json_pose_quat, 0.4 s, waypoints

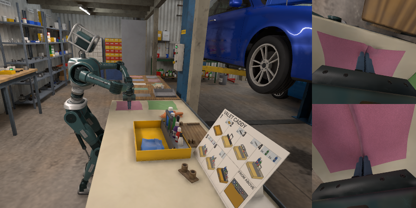R 410 -107 13, 1 0 -100, 100 0 1, 2. L 409 99 13, 0 -1 -100, 100 0 0, 2. Base. Camera 361 -1726 588, 17 93 -31, 99 -16 4
{"right": {"position": [0.410, -0.107, 0.013], "rotation": [0.002, 0.706, 0.708, 0.002], "gripper": 0.002}, "left": {"position": [0.409, 0.099, 0.013], "rotation": [0.001, 0.707, 0.708, -0.003], "gripper": 0.002}, "base": [0.000, 0.000, 0.000]}

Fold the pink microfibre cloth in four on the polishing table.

{"right": {"position": [0.410, -0.107, 0.020], "rotation": [0.001, 0.709, 0.705, -0.002], "gripper": 0.000}, "left": {"position": [0.408, 0.099, 0.020], "rotation": [-0.004, 0.707, 0.707, -0.005], "gripper": 0.000}}
